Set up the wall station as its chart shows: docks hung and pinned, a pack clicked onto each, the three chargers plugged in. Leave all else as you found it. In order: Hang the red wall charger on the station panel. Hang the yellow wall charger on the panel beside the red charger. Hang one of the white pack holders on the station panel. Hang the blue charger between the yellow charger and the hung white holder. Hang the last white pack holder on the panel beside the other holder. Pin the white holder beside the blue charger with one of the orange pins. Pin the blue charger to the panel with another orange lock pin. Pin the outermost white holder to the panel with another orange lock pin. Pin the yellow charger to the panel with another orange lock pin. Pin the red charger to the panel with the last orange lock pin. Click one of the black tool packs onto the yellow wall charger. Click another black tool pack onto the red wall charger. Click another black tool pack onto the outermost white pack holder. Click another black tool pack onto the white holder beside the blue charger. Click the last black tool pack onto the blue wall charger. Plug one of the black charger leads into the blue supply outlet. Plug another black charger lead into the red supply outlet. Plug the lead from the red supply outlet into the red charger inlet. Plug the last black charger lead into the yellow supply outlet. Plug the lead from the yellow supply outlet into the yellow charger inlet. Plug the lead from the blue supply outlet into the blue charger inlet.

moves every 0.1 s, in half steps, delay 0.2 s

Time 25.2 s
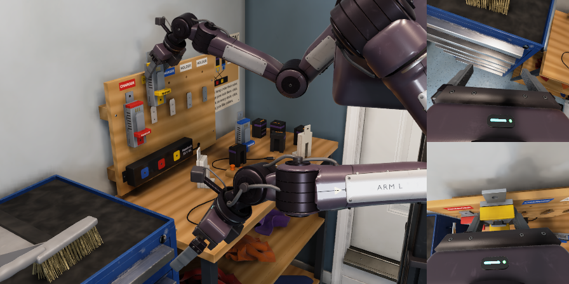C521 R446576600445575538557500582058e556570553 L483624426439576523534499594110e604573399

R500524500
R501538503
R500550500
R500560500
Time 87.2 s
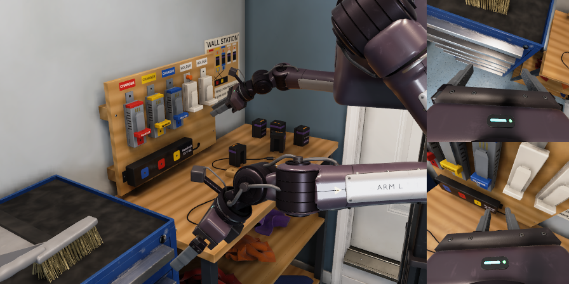C521 R495618623422557524512475596032e612579563 L483624427439576523534499594110e603573399

R528544477499482469500
R527542478500482468500
R528542477500482468500
R529542478500482468500
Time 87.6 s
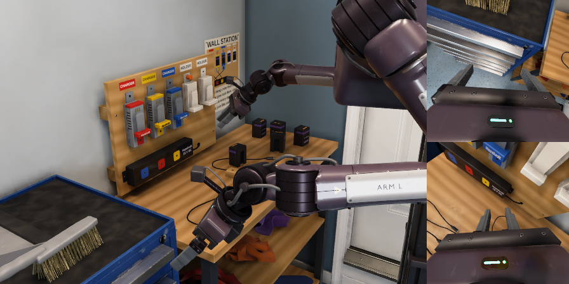C521 R501628618435574514492475597032e611575569 L483624427439576523534499594110e603573399

R529542478500482468500
R529540478499482469500
R530540476499482469500
R531540479500482468500
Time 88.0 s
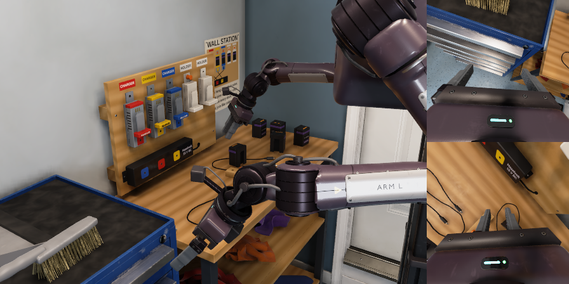C521 R507638614453588507473479594032e606572574 L483624427439576523534499594110e603573399

R531538479500482468500
R529538478501482470500
R527534478500484472500
R525530482499486474500
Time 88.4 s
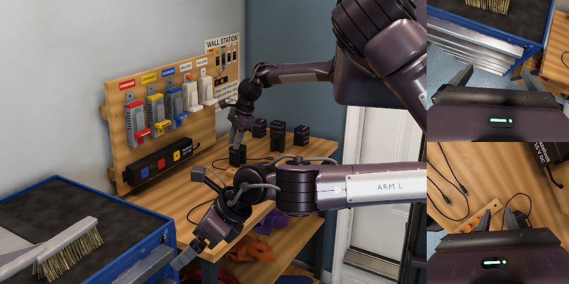C521 R513647610475597502456487589032e598570576 L483623427439576523534499594110e604573399

R520524486500488479500
R516518489502490485500
R512510491502494489500
R507504495500496493500
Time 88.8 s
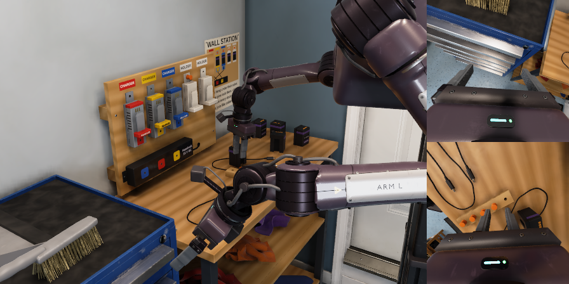C521 R518654606494600500445497584032e590569576 L483624427439576523534499594110e604573399

R504500498
hold
hold
hold
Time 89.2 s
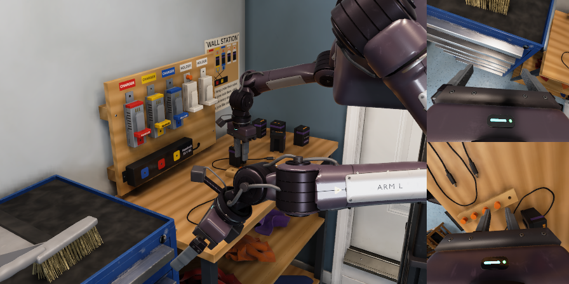C521 R520656605500600500442500581032e588569576 L483623427439576523534499594110e604573399

R503512499
R503528499
R502540497
R500546496
R502540497
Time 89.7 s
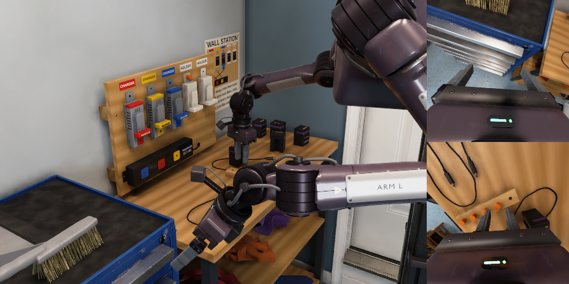C521 R520660606500600500442500581032e587569576 L483624427439576523534499594110e604573399

R503524499
R501510498
hold
hold
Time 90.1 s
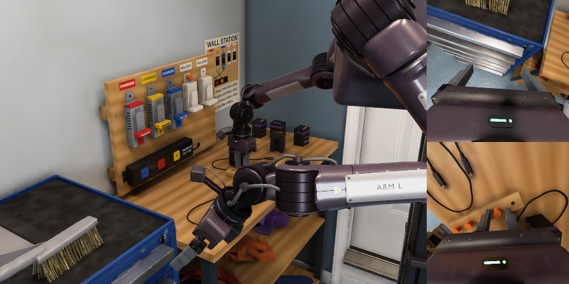C521 R520668605500600500442500581032e584570574 L483624427439576523534499594110e604573399

R501498498501502498468
hold
R501498498502500501500
hold
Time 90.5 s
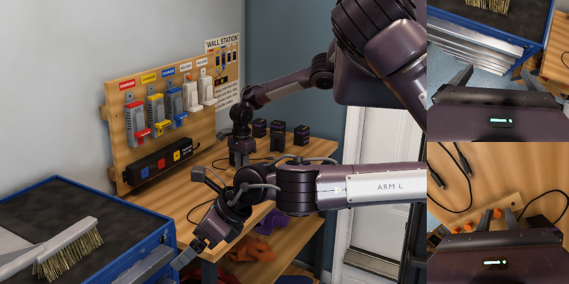C521 R520669605500600500443500582032e584570574 L483623427439576523534499594110e604573399

R504498498
hold
hold
hold
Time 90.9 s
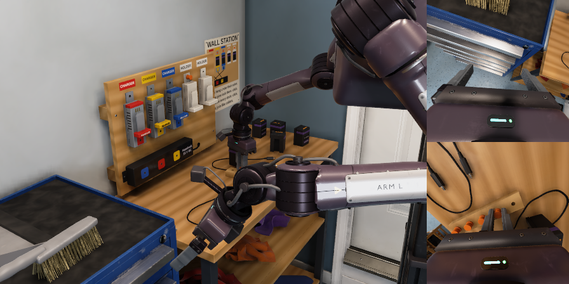C521 R520669605500600501442499582016e584570574 L483624427439576523534499594110e604573399

R501494498
R501488498
R501480498
R502472497
R502458497
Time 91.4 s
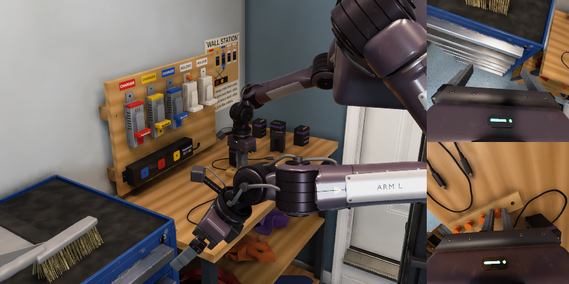C521 R520667605500600501442499582016e585570574 L483624427439576523534499594110e604573399

R498444499499502502500
R486438501498506511500
R476438502500512521500
R468440502500516528500
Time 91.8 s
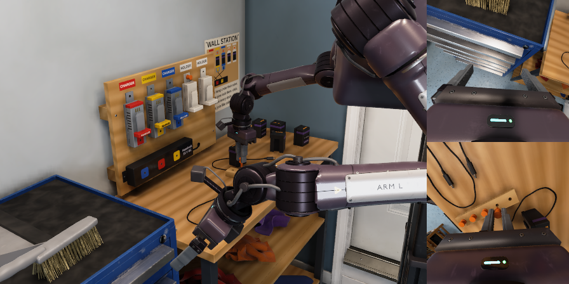C521 R519657605498600500444498583016e588569576 L483624427439576523534499594110e604573399

R464442502499516530500
R460442505500518532500
R459440503499518534500e532510489
R460440505500518532500
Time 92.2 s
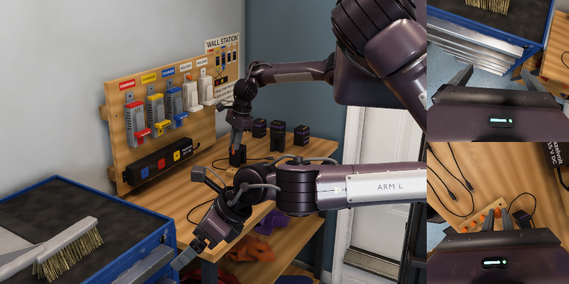C521 R512644607478597502455488589016e596570577 L483623427439576523534499594110e604573399

R460440505500518532500
R460440505500518532500
R462440506501518533500
R462438506501518533500
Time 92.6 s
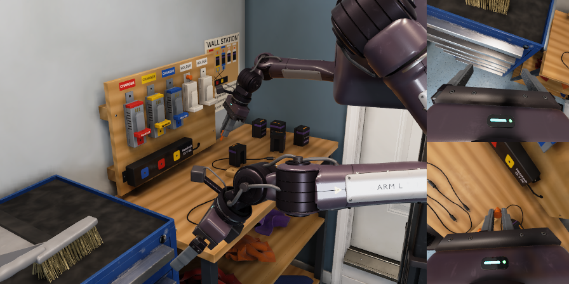C521 R503631608455589506472480594016e603572574 L483624427439576523534499594110e604573399

R465438505500518532500
R465438505500518532500
R464438507501518533500
R462436506501518533500
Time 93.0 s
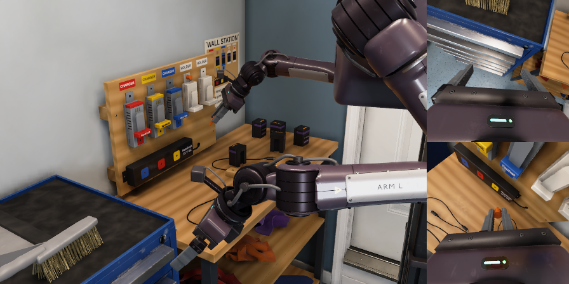C521 R494618610436576514491475596016e608574570 L483624427439576523534499594110e603573399

R464438507500518532500
R464436507500518532500
R466436506501518533500
R468436507501520533500
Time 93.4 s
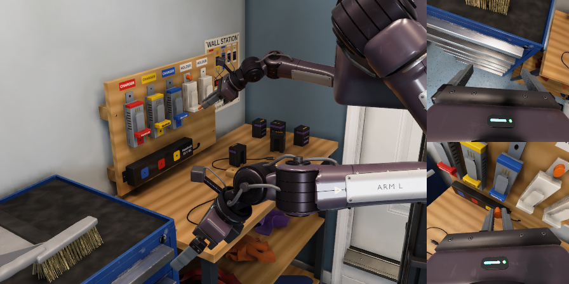C521 R486605612422558523511476596016e609578565 L483624427439576523534499594110e603573399

R468440507500520532500
R468448507501518531500
R466458506502518532500
R468472507501518533500
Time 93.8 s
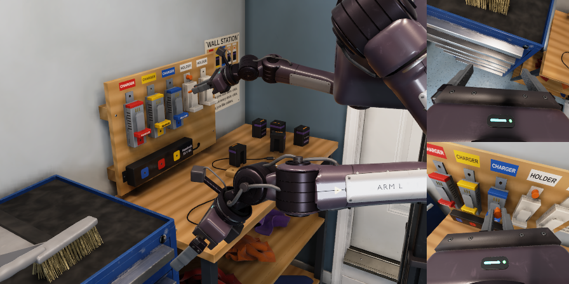C521 R478591614414538535530481593016e607582558 L483623427439576523534499594110e603573399

R470484508500518532500
R471494506500518532500
R474502505501518531500
R479506504502514524500
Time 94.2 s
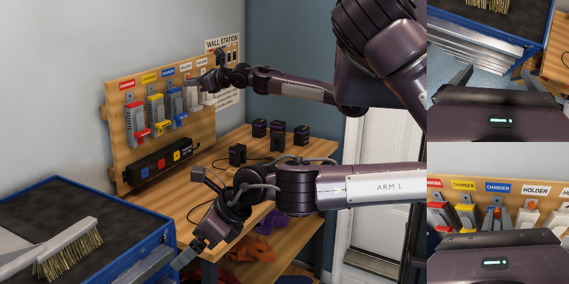C521 R471586616413517547546490588016e600585551 L483624427439576523534499594110e603573399

R485506503501510519500
R492502502499508513500
R496500500500506507500
hold
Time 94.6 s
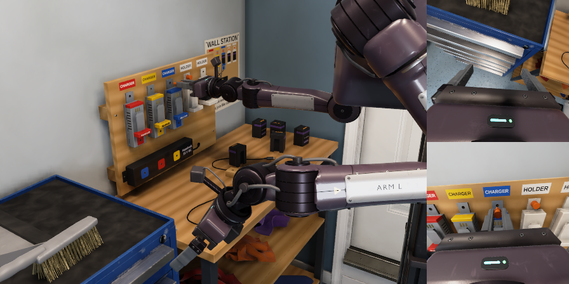C521 R466588617417502556556499583016e592587545 L483624426439576523534499594110e604573399

R501498498499500502500
hold
hold
hold
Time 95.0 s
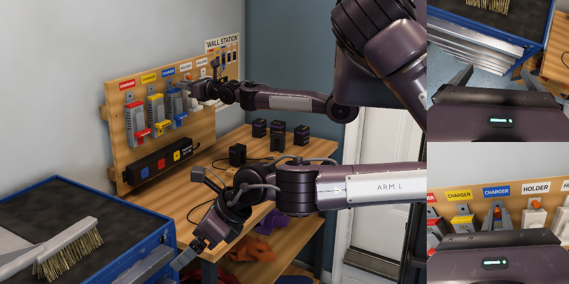C521 R465588617418500557557500582016e590587543 L483624426439576523534499594110e604573399

R496498502
R491498507
R488500509
R485498510
R482498510
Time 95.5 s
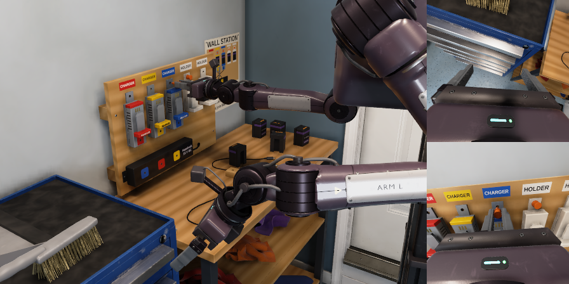C521 R464588618418500557557500582016e589587544 L483624426439576523534499594110e604573399

R481498512
R481498512
R478498515
R480498514
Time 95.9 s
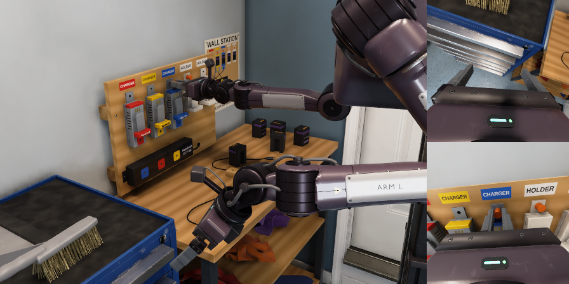C521 R460588621418500557557500582016e585586546 L483623426439576523534499594110e604573399

R479500516
hold
R487498511
hold
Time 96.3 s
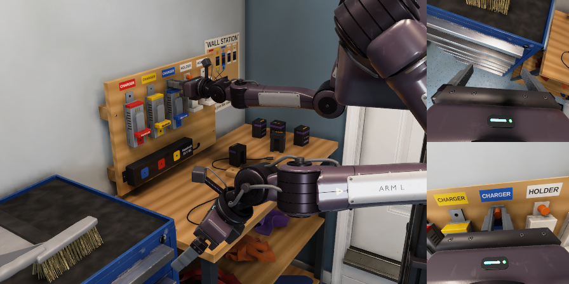C521 R458588622418500557557500582016e581584547 L484623426439576523534499594110e603573399

hold
R491498507
R495498504
R500498500
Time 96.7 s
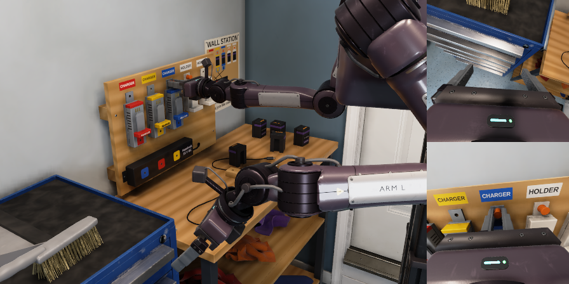C521 R458588622418500557557500582016e581584547 L484623426439576523534499594110e603573399

R505498496
R505498496
R505498496
hold
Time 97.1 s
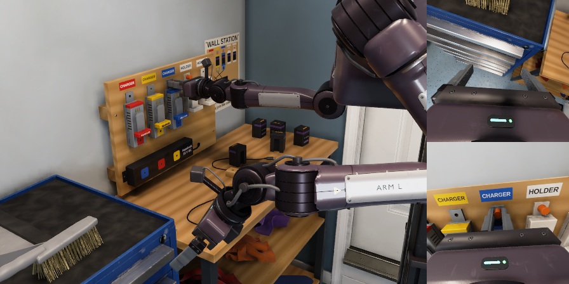C521 R458588622418500557557500582016e582585547 L483624427439576523534499594110e603573399

hold
R505498496500500500516
hold
hold
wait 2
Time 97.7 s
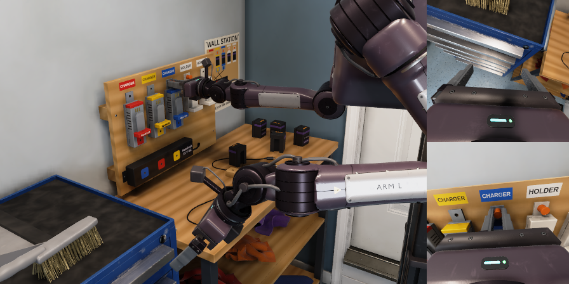C521 R458588622418500557557500582016e583585547 L483624427439576523534499594110e604573399

hold
hold
hold
hold
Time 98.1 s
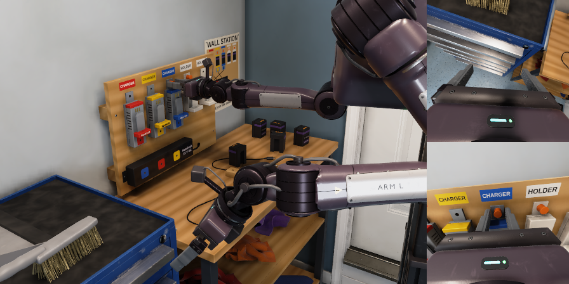C521 R459588622418500557557500582032e583585546 L484623426439576523534499594110e604573399

hold
hold
R519496488
R534498478
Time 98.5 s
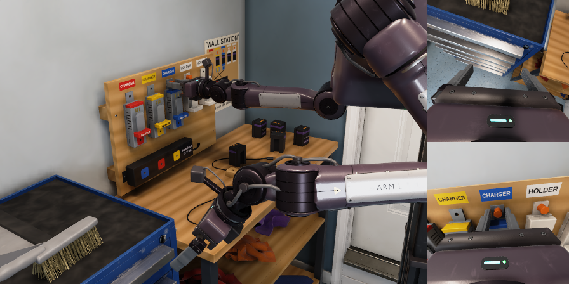C521 R459588622418500557557500582032e583585546 L483624427439576523534499594110e604573399

R547508472497500494500
R555520470493500489500
R555536477486500480500
R550552485481500473500
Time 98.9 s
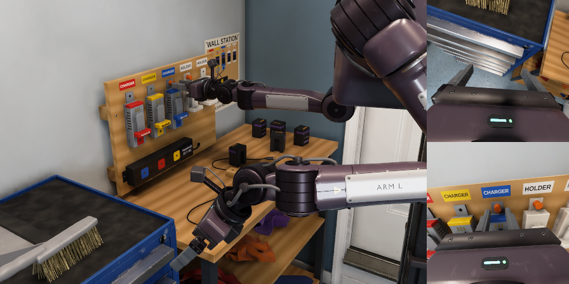C521 R465589618418502557557500582032e590587544 L483624427439576523534499594110e604573399

R548558489479500472500
R549560487479500469500
R551558488479500469500
R551556488479500469500
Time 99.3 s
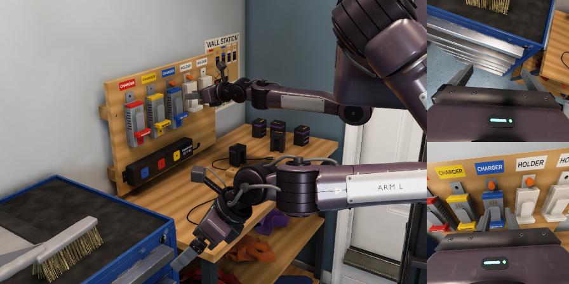C521 R476599614420524555557500582032e600588541 L483624426439576523534499594110e603573399

R549556487479500469500
R552556486479500469500
R552556486479500469500
R552558486479500469500
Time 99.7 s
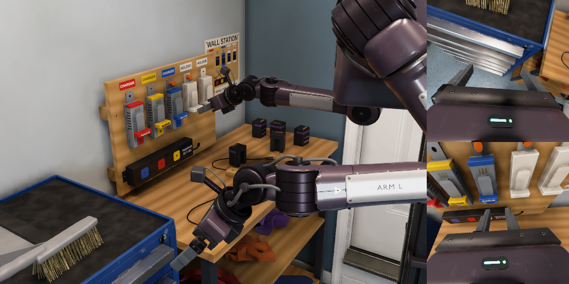C521 R487613611430551549557500582032e605588541 L483624427439576523534499594110e603573399

R553558485479500469500
R553556485477500468500
R553554485477500468500
R554554483479500469500
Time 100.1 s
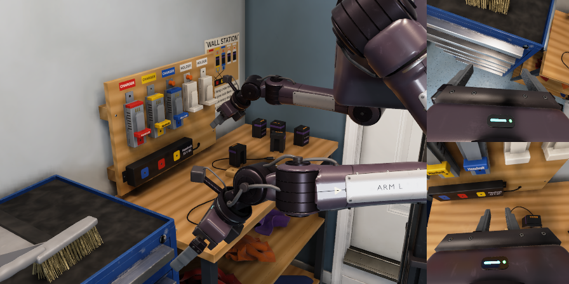C521 R498626608444573539557499582032e606588540 L483624427439576523534499594110e603573399

R554552483479500469500
R554552483479500469500
R553552485478500471500
R554552483478500471500
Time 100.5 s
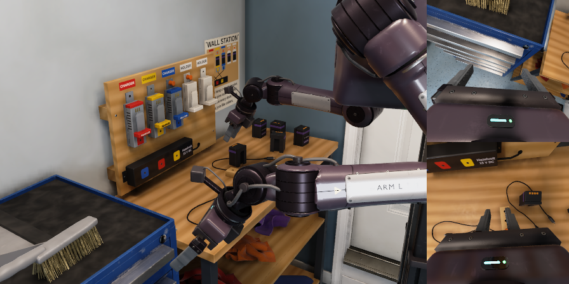C521 R510638605464590525557500582032e601589538 L483624427439576523534499594110e603573399

R551546484480500470500
R547540488483500474500
R538532490485500478500
R529524489489500484500
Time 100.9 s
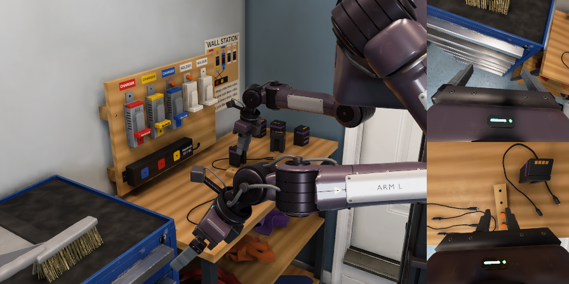C521 R521649602485598510557500582032e595589538 L483624427439576523534499594110e603573399

R520516493493500489500
R512508495497500494500
R506502497499500497500
hold
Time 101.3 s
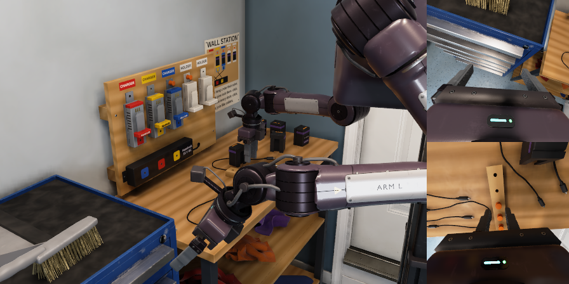C521 R528656600499600501557500582032e592588539 L483624427439576523534499594110e603573399

hold
hold
R502512501
R502528501
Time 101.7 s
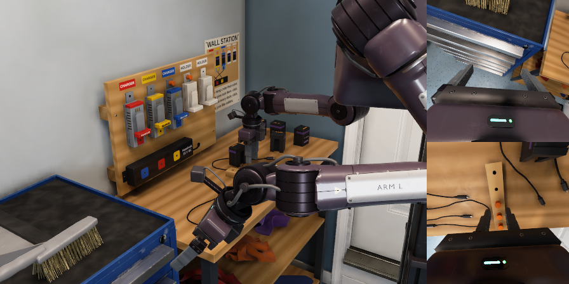C521 R529656600500600501557500582032e592588540 L483624427439576523534499594110e603573399

R502542501
R500548500
R502538501500500500500
R503524499
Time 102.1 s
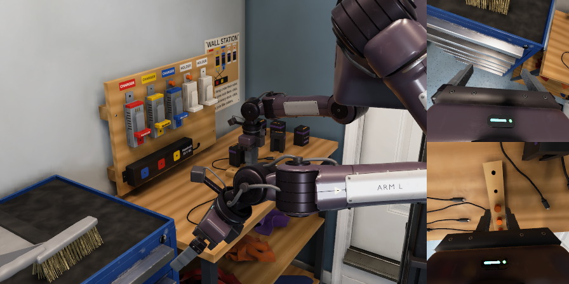C521 R529663600500600500557500582032e593588542 L483624427439576523534499594110e603573399

R501510498
R502502497
hold
R501498498500500500468
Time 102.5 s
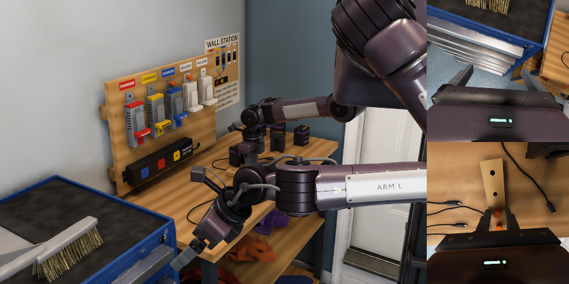C521 R529668600500600500557500582032e593587545 L483624427439576523534499594110e603573399

hold
hold
hold
hold
hold
